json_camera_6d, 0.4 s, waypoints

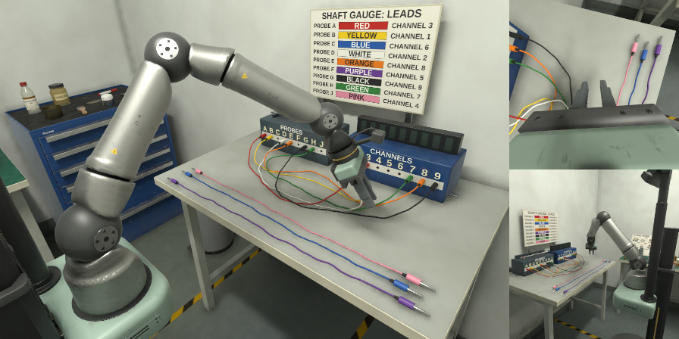R 277 72 769, 52 82 22, -40 47 -79, 22. Base. Camera 557, -7 -88 -47
{"arm": {"position": [0.277, 0.072, 0.769], "rotation": [0.754, -0.325, -0.571, -0.397, 0.466, -0.791], "gripper": 0.022}, "base": [0.000, 0.000, 0.000]}

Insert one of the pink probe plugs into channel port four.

{"arm": {"position": [0.323, 0.155, 0.650], "rotation": [0.578, -0.190, -0.793, -0.700, 0.383, -0.602], "gripper": 0.022}, "base": [0.000, 0.000, 0.000]}
